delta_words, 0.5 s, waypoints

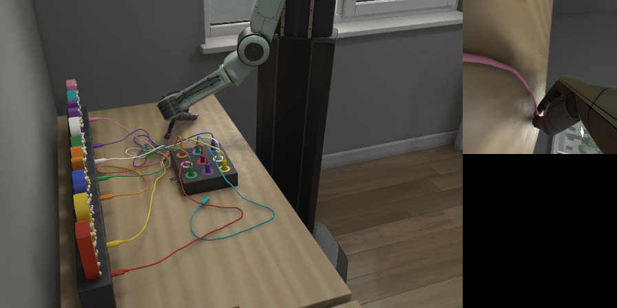R -160 825 1580, 59 58 56, -66 -6 75, 0, tips 19 45 148, 21 71 151, 8 53 84, -13 49 74. Base. Camera 840, 0 53 85, 100 1 0

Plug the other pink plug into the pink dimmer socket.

R right 3 up 9 near 1 tipnear 1t502511496i503483495m500500494r500501495 B500500500
